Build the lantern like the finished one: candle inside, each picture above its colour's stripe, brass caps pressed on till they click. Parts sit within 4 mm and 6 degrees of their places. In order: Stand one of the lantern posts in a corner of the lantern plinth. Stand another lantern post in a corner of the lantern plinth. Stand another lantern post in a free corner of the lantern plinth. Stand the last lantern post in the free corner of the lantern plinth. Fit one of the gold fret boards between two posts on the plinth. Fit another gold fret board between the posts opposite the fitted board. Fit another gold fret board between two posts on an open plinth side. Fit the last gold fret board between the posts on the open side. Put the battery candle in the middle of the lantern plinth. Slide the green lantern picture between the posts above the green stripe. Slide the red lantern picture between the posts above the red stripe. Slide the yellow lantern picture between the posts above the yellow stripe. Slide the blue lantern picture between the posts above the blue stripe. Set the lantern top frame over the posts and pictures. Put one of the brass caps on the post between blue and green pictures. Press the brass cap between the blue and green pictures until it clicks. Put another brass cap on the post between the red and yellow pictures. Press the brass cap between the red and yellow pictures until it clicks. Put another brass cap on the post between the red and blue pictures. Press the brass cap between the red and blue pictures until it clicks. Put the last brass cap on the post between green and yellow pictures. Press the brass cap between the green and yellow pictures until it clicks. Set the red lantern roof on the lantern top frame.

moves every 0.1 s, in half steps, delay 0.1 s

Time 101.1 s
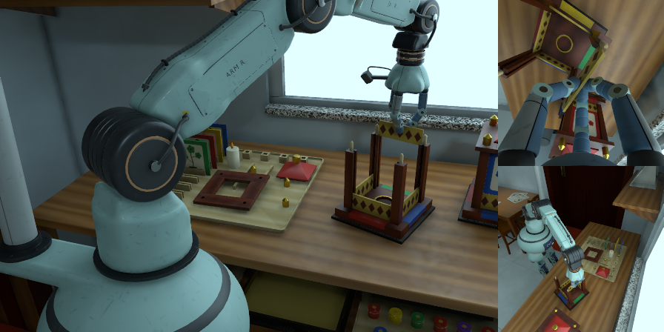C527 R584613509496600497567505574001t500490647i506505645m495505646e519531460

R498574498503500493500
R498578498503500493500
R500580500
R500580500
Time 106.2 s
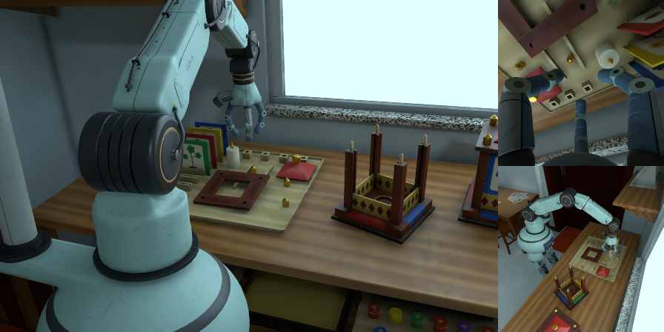C527 R488636570500600500483500599054t500465646i530518646m469517646e472536492

R452518532502488500500
R470512519500492502500
R489504508
hold
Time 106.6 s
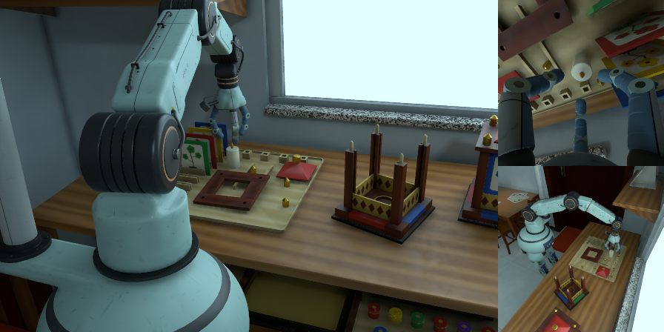C527 R481639574500600500477500597054t500465646i530518646m469517646e468542495

R500498500502500500500
hold
hold
R499512496
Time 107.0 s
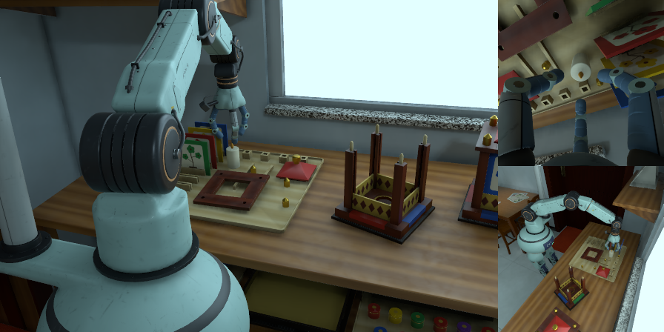C527 R481639574500600500477500597054t500465646i530518646m469517646e468541495

R497524494
R497540496
R500550500
R500548502
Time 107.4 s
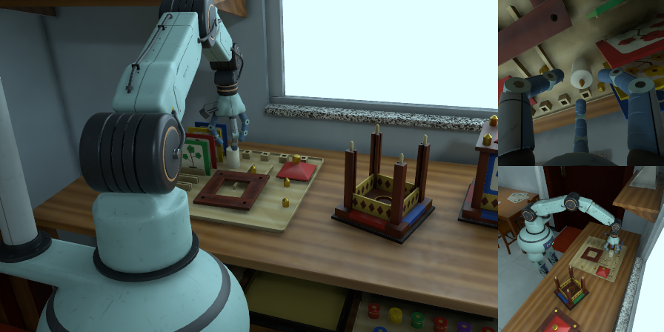C527 R480645573500600500477500597054t500465646i530518646m469517646e468543495

R500536500
R500520500
hold
hold
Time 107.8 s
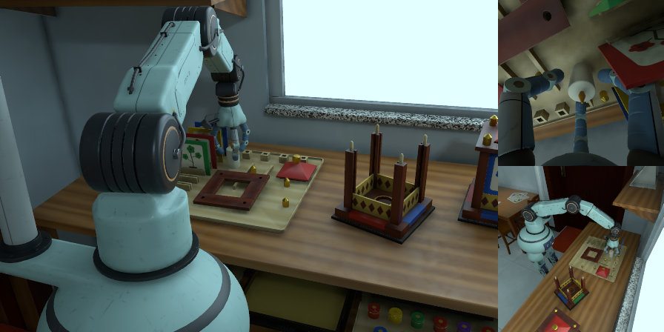C527 R480651574500600500477500597054t500465646i530518646m469517646e469548497

hold
Rt500505500i496498500m504498500
hold
Rt500505500i496498500m504498500
Rt500505500i496498500m504498500
Rt500505500i496498500m504498500
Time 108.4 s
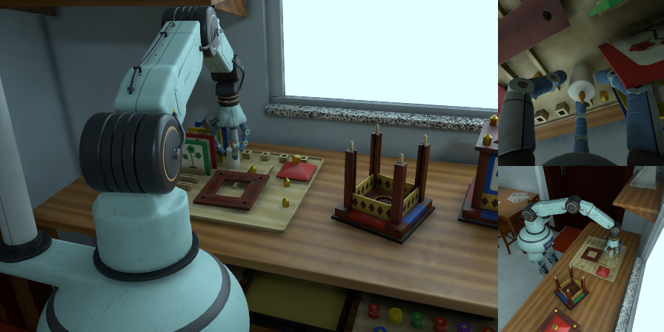C527 R480651574500600500477500597045t500470646i526516646m473515646e469548497

Rt500505500i496498500m504498500
Rt500505500i496498500m504498500
Rt500505500i496497500m504498500
Rt500499500i501500500m504498500
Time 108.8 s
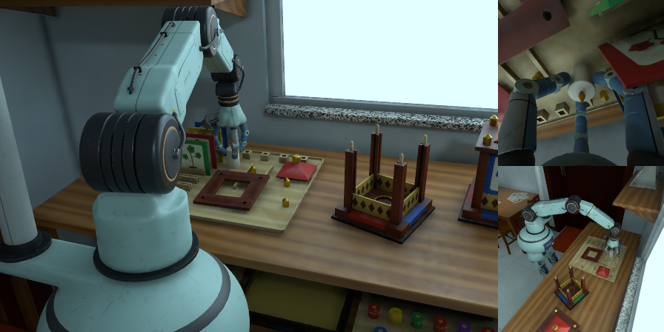C527 R480651573500600500477500597035t500476647i523514647m477513647e469548497

Rt500504498i495496498m505497498
Rt500509496i488493495m511493495
Rt500510496i487493495
R500486500
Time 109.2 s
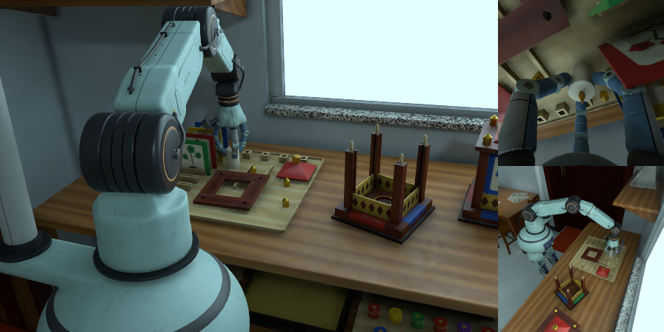C527 R480651573500600500477500597033t500476646i522513646m479512646e469548497

R502464498i489494495
R511440490
R527424476m511494495
R549422460
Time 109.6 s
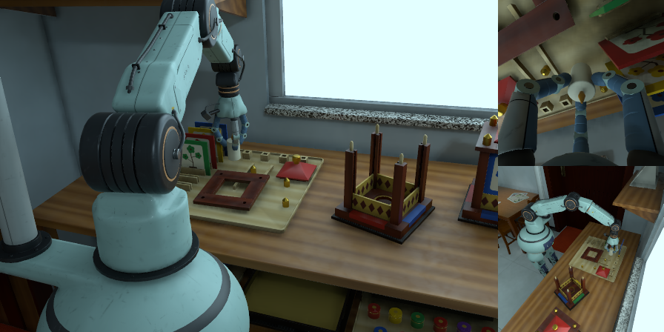C527 R483640571500600501477499597032t500476646i521513646m479512646e470538494

R568434443498500500500t500510496i488493494m512493494
R581450431t500511496i486492494m514492494
R586464426t500513495i485491493m515491493
R590472426
